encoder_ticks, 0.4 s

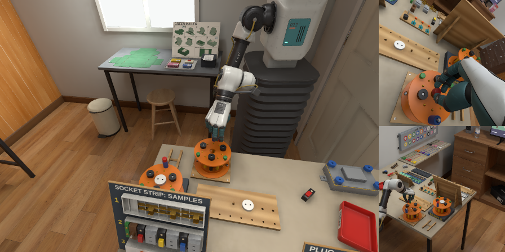R joints 9 18 124 3 -98 27, 438 -328 166, 0 0 -100, 92 -39 0, 7, tips 15 34 124, 24 57 125, 6 55 124, -10 42 59, -22 40 53. Torso joints 387. Base. Camera 978 -398 685, -76 -6 -65, -5 100 -4
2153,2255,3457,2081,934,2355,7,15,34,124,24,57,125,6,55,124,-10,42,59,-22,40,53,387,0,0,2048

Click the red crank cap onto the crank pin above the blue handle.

2017,2367,3563,2120,938,2510,0,17,40,123,23,53,124,6,53,123,-10,42,59,-21,40,54,387,0,0,2048
